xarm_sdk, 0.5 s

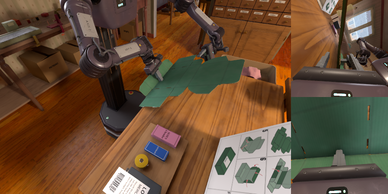R 359 -26 766, 49 11 -86, -2 -99 -14, 0. L 536 150 841, -18 -98 -7, -45 1 89, 64. Base. Camera 655 -658 1324, -38 58 -72, 86 51 -4
right.set_servo_cartesian([359.5, -26.1, 765.8, -170.8, -29.0, -5.4])
right.set_gripper_position(0)
left.set_servo_cartesian([535.6, 149.5, 841.1, 94.8, -26.5, -12.4])
left.set_gripper_position(493)
base.move(0.0, 0.0, 0.0)

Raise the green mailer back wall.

right.set_servo_cartesian([359.8, -27.2, 764.0, -171.0, -28.9, -5.4])
right.set_gripper_position(1)
left.set_servo_cartesian([536.6, 103.9, 837.6, 96.8, -26.1, -16.3])
left.set_gripper_position(231)
